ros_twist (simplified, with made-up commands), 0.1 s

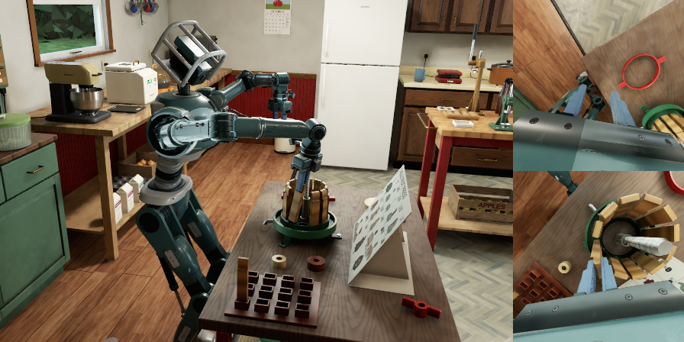R 514 -237 216, -16 9 -98, 50 86 0, 11. L 360 289 282, 1 0 -100, 74 -68 1, 44. Base. Camera 633 -1721 799, -17 93 -34, 98 19 2

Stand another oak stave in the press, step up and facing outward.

right_twist: {linear: {x: 0.007, y: -0.003, z: -0.017}, angular: {x: 0.00, y: 0.00, z: 0.00}}
right_gripper: {position: 0.000}
left_twist: {linear: {x: 0.000, y: 0.000, z: 0.000}, angular: {x: 0.00, y: 0.00, z: 0.00}}
left_gripper: {position: 0.044}
cmd_vel: {linear: {x: 0.000, y: 0.000}, angular: {z: 0.00}}
